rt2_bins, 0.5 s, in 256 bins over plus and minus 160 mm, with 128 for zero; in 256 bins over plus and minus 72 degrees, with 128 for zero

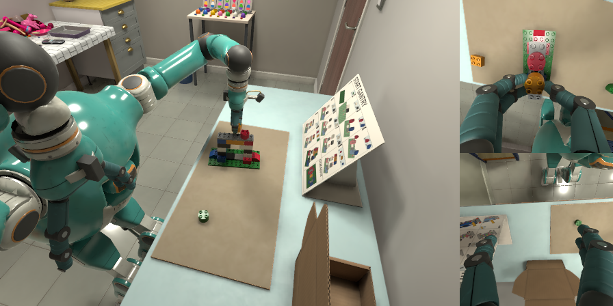R 311 -231 1117, 0 0 -100, 0 100 0, 126, tips 0 -75 146, 12 74 147, -12 74 147. L 420 271 962, -1 4 -100, 16 -99 -4, 22, tips 0 19 144, 12 -21 146, -12 -19 146. Base. Camera 562 -395 1454, -17 72 -67, 97 25 2

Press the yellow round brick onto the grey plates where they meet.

0 128 128 128 128 128 128 0 128 128 128 128 128 128 128 128 128 127 128 116 128 127 128 241 128 128 128 128 128 128 128 128 128 128 128 128
